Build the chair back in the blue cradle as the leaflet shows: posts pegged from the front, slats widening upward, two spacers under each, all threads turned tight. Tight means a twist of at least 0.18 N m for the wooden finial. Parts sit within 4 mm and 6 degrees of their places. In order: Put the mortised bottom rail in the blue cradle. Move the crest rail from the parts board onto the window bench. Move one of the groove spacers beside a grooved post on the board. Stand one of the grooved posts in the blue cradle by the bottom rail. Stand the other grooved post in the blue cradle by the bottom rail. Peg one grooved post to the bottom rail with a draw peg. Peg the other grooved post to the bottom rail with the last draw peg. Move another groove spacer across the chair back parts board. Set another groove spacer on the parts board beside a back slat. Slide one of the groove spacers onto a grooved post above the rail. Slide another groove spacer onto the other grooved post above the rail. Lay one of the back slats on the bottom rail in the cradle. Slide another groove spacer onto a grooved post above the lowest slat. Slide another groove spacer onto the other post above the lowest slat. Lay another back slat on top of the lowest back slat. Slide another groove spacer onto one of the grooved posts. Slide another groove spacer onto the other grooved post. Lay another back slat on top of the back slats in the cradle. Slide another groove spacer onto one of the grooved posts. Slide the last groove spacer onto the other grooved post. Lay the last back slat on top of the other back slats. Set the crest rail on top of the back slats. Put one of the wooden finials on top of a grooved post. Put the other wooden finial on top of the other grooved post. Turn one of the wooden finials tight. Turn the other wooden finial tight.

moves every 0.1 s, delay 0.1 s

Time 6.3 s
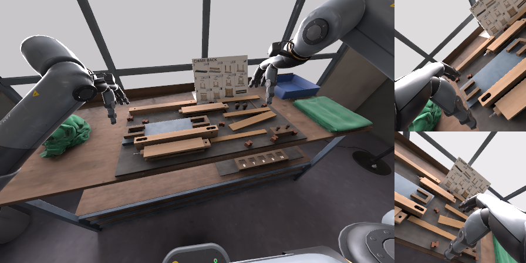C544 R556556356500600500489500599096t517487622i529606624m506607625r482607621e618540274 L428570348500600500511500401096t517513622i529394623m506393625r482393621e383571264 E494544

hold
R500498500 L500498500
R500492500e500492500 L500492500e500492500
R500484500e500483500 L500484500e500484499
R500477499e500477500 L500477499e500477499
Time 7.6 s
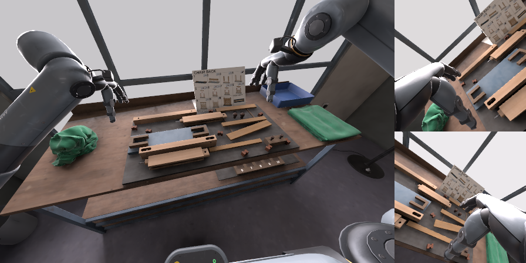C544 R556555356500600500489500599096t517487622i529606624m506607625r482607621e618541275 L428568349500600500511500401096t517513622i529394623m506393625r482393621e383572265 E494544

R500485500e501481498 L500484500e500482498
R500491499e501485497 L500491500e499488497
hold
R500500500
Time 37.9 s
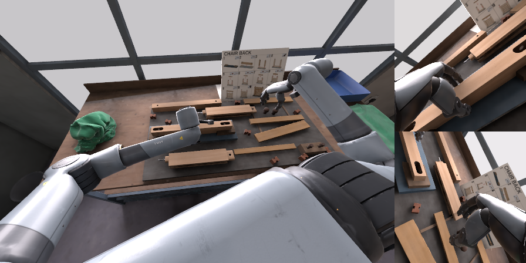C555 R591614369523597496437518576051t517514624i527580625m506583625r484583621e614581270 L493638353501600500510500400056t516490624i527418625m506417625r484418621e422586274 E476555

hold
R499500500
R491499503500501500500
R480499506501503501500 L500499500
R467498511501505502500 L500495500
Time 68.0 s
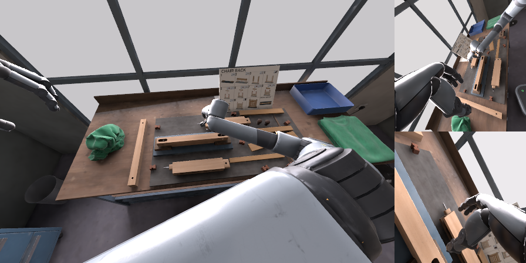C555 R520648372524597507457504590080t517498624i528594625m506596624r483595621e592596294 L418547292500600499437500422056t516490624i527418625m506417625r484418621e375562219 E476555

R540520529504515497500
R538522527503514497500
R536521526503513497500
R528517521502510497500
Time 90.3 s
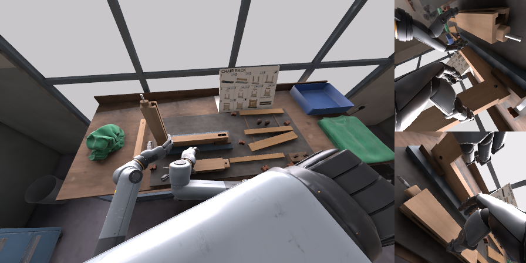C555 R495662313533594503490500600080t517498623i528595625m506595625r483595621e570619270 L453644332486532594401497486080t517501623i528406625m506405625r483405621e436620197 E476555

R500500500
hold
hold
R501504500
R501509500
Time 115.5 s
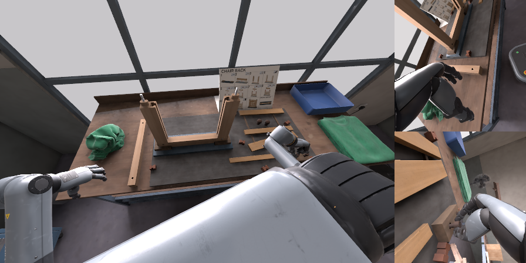C555 R640667327534583455591483538004t516531623i524558625m506544568r487540560e598604253 L391642279478597494441482421080t517501623i528406625m506405625r483405621e421615190 E476555

hold
Rm500500497
Rt503515496m500501498r500501499
R500495500
R500488500
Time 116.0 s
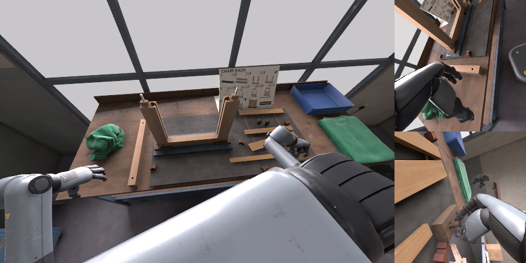C555 R640667327534583455591483538004t516531623i524558625m506545564r487542557e598604253 L391642279478597494441482421080t517501623i528406625m506405625r483405621e421614190 E476555

R500481500
R500476500
R500476500
R499482500499500500500e506494498
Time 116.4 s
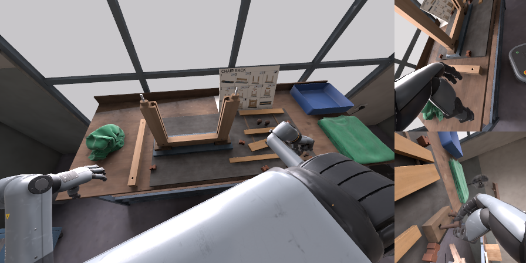C555 R640658327534583455591483538004t516530623i524558625m506545564r487542557e600602252 L391642279478597494441482421080t517501623i528406625m506405625r483405621e422615190 E476555

R494489500497497502500
R486494501494492505500
R476496501490485508500
R467496500487479511500
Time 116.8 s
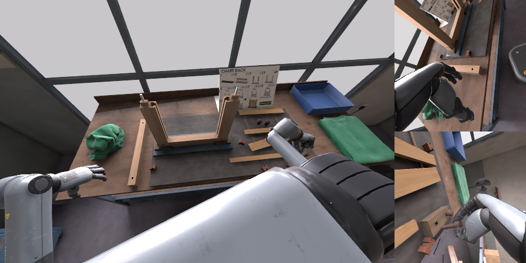C555 R635654327534581453588490546004t515530623i524558625m506545564r487542557e602600250 L391641279478597494441482421080t517501623i528406625m506405625r483405621e421614190 E476555

R461495500485476513500
R459495500485474513500e509488495
R459495501486473512500t505515495m500500499r500501499e510487497
R459496501486472511500e509488499
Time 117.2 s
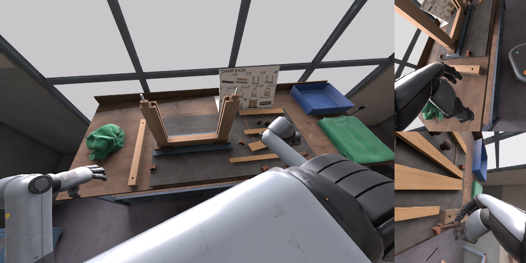C555 R619652327539577449565517575004t515530623i524558625m506545564r487542557e605597247 L391642279478597494441482421080t517501623i528406625m506405625r483405621e422615190 E476555

R459497501487471509500e509489501
R459497500488470508500e509489503
R459498500489470507500e509489505
R459498499490470506500
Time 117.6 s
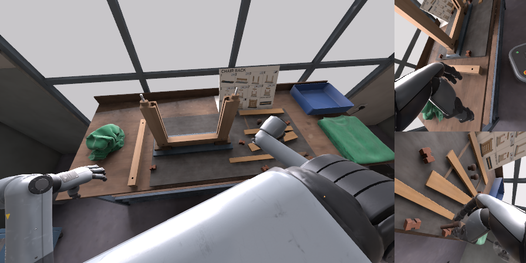C555 R602650327551573455524538589004t517530623i524558625m506545563r486543556e609591248 L391642279478597494441482421080t517501623i528406625m506405625r483405621e422614190 E476555

R459499499490469505500
R460499499491468504500
R460500499492468503500
R460500499493468502500
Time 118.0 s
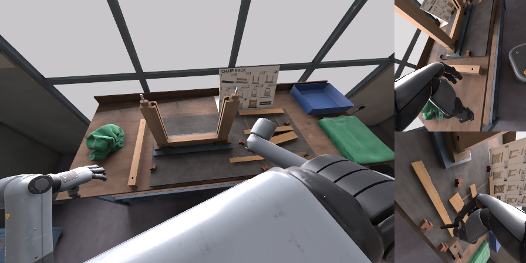C555 R584650327565571472480551584004t517530623i524558625m506545563r486543556e612587252 L391642279478597494441482421080t517501623i528406625m506405625r483405621e422614190 E476555

R460501499494468501500
R460501499495468500500
R461501498496468498500
R462502498497468497500
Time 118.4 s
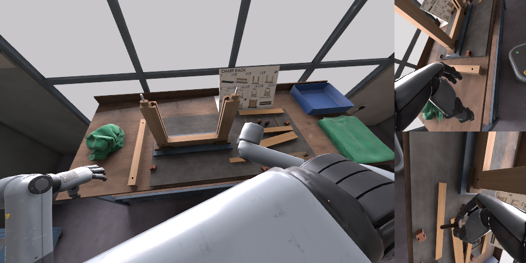C555 R567650327572569500445558560004t517530623i524558625m506545563r486543556e614584259 L391642279478597494441482421080t517501623i528406625m506405625r483405621e422614190 E476555

R462503498498467497500
R462503498498467496500
R462503498499468495500
R463504498500468494500
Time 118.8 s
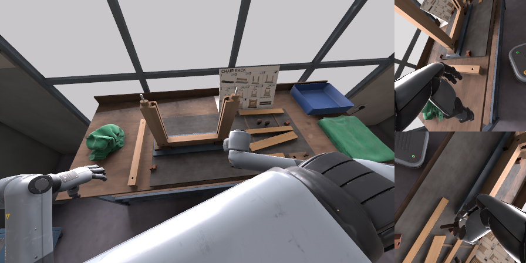C555 R551651328568565533427563526004t517530623i524558625m506545563r486543556e613584269 L391642279478597494441482421080t517501623i528406625m506405625r483405621e422614190 E476555

R463505498500468493500
R463505498501468492500
R463505498502468491500
R464506497502468491500
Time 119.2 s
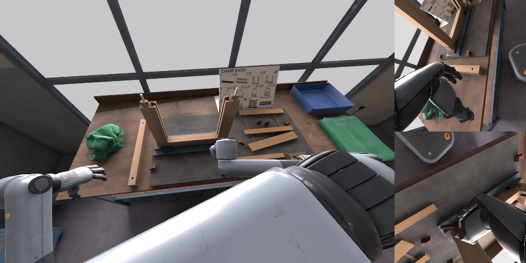C555 R534653328552557563431572492004t517530623i524558625m506545563r486543556e608588279 L391642279478597494441482421080t517501623i528406625m506405625r483405621e422614190 E476555

R465506498503469490500
R465507498504470489500
R464507498505470488500
R464507499505470488500
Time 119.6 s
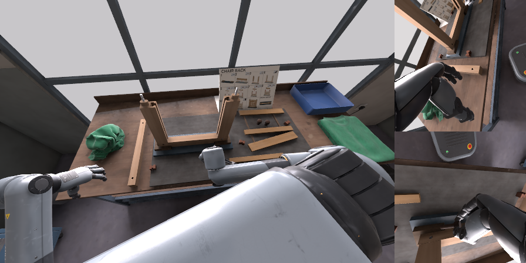C555 R518655327526546585453583469004t517530623i524558625m506545563r486543556e600594287 L391642279478597494441482421080t517501623i528406625m506405625r483405621e422614190 E476555

R465507499506470487500
R465508499507471486500
R465508499507472485500
R465509500507472484500
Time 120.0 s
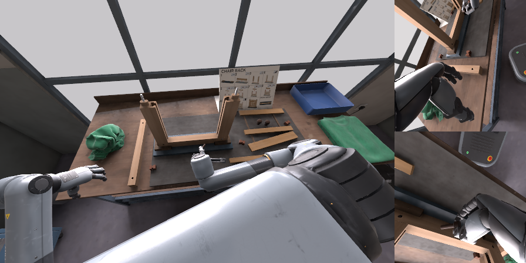C555 R501658327495535594486592465004t517530623i524558625m506545563r486543556e589599294 L391642279478597494441482421080t517501623i528406625m506405625r483405621e422614190 E476555

R465509500508472483500
R465509500509473483500
R465509501510474482500
R465509501510475481500
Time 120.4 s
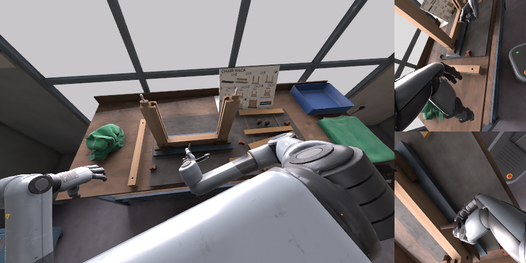C555 R485662327465528589522595479004t517530623i524558625m506545563r486543556e576602302 L391642279478597494441482421080t517501623i528406625m506405625r483405621e422614190 E476555

R464509501510476480500
R464510501511477480500
R465510502512478480500
R466509502512480480500
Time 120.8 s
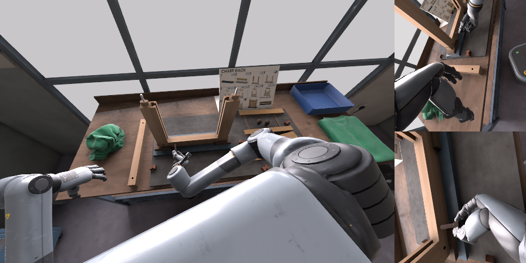C555 R469667327443527578552585508004t517530623i524558625m506545563r486543556e560603308 L391642279478597494441482421080t517501623i528406625m506405625r483405621e422614190 E476555

R472507501509484483500
R479505500507488488500
R489503500504493493500
R496501500
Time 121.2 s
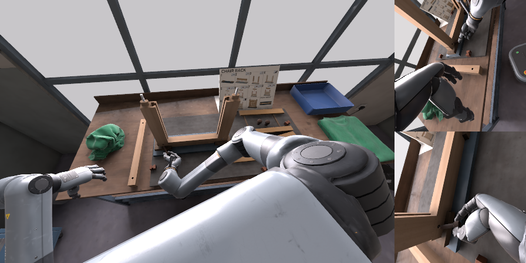C555 R457670327433531568565569532004t517530623i524558625m506545563r486543556e546603309 L391642279478597494441482421080t517501623i528406625m506405625r483405621e422614190 E476555

hold
hold
R500500503500501501500
R499500507500502501500
